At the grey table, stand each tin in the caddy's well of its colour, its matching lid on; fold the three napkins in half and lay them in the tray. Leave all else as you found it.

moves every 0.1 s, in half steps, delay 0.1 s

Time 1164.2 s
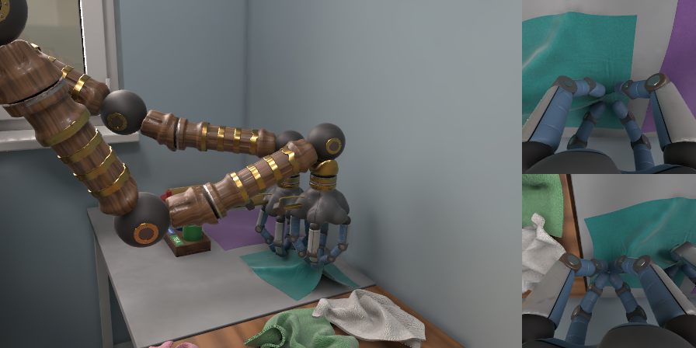C517 R536622486500600500531500595008t500485675i513498674m499512674r488500673e442587455 L520634523500600500405500531028t500526674i522500673m500478673r479500673e416545522

L496496501t500506504i508500506m500492506r492500506
L496498501t500503505i506500506m500494506r494500506
Lt500501503i503500504m500497504r497500504
L496500501t500498502m500501502
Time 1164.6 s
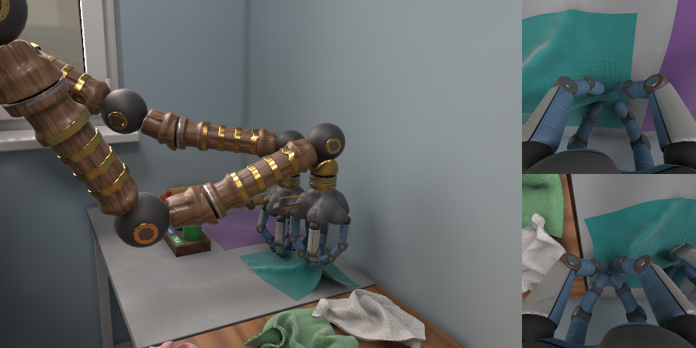C517 R536622486500600500531500595008t500485675i513498674m499512674r488500673e442587455 L520634523501600500405501531034t500527678i525500678m500473678r474500678e416544522

Lt500498500i496500499m500504499r504500499
Lt500494497i490500496m500510496r510500496
Lt500491496i487500494m500513494r513500494
hold
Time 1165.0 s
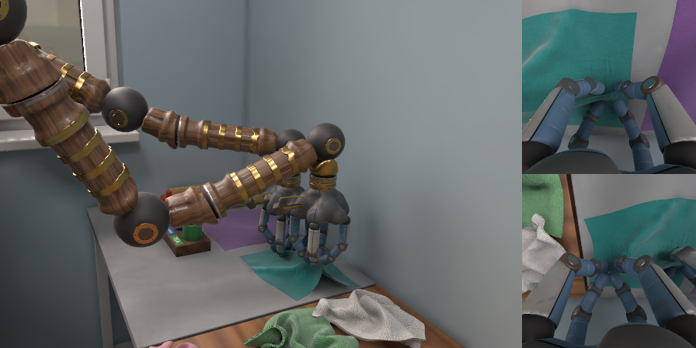C517 R536622486500600500531500595008t500485675i513498674m499512674r488500673e442587455 L520634523500600500405500531024t500523677i520500676m500480676r481500676e417544522

hold
Li496499499r505501498
Lt500499500i500499501m500500501r502501500
Lt500501501i502499502m500497502r500501501
